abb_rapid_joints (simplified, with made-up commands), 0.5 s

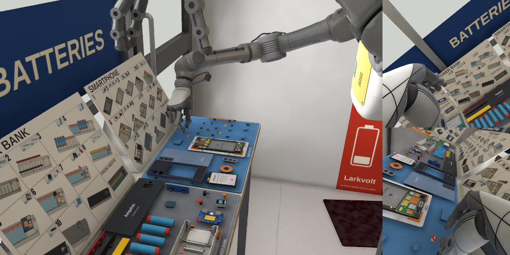R joints 52 41 -53 84 96 -63 -36, 653 -123 891, -17 7 -98, 22 98 3, 5, tips 17 35 122, 18 67 123, 7 46 79, -10 43 71. L joints 16 94 27 117 94 -94 33, 483 506 1346, 0 0 -100, -100 0 0, 104, tips 9 10 133, 25 -112 135, 6 -113 135, -11 -113 131. Torso joints 792. Base. Camera 299 1016 1464, 25 -87 -43, -96 -27 -1
T_ROB_R: MoveAbsJ [52.3,41.0,-52.8,83.6,95.7,-63.3,-36.1], v10, fine, tool0;
T_ROB_R: g_MoveTo 5.1;
T_ROB_R: Set_thumb [17.1,35.2,122.2];
T_ROB_R: Set_index [18.3,66.6,123.5];
T_ROB_R: Set_middle [7.0,46.3,79.4];
T_ROB_R: Set_ring [-10.5,43.5,71.3];
T_ROB_L: MoveAbsJ [16.1,94.0,27.1,116.9,93.7,-94.3,32.7], v10, fine, tool0;
T_ROB_L: g_MoveTo 103.7;
T_ROB_L: Set_thumb [8.8,9.9,133.1];
T_ROB_L: Set_index [24.9,-112.5,134.8];
T_ROB_L: Set_middle [6.5,-112.6,135.3];
T_ROB_L: Set_ring [-11.4,-113.3,131.3];
Set_torso [792.2];
Set_base [0.0,0.0,0.0];

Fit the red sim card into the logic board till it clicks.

T_ROB_R: MoveAbsJ [51.5,41.2,-53.1,84.4,94.9,-62.5,-36.0], v20, fine, tool0;
T_ROB_R: g_MoveTo 5.4;
T_ROB_R: Set_thumb [17.8,35.6,122.3];
T_ROB_R: Set_index [18.6,66.4,123.5];
T_ROB_R: Set_middle [7.1,46.6,79.9];
T_ROB_R: Set_ring [-10.5,43.5,71.4];
Set_base [0.0,0.1,0.0];
